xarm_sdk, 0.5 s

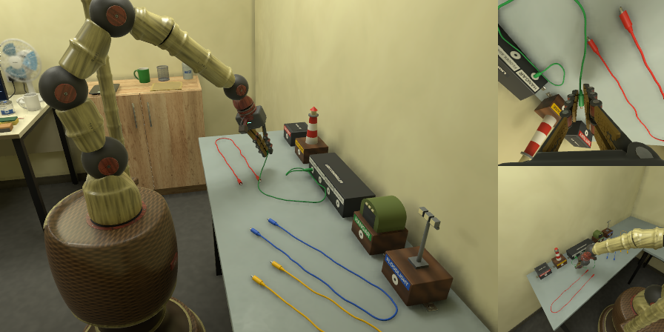R 477 331 890, 34 26 -90, -93 20 -30, 10. Base. Camera 585 -881 1452, -13 88 -46, 99 14 -1
arm.set_servo_cartesian([477.5, 330.7, 889.5, -161.6, 18.3, -96.1])
arm.set_gripper_position(66)
base.move(0.0, 0.0, 0.0)

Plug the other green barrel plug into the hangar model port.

arm.set_servo_cartesian([531.1, 196.0, 891.1, -163.6, 19.0, -117.8])
arm.set_gripper_position(2)
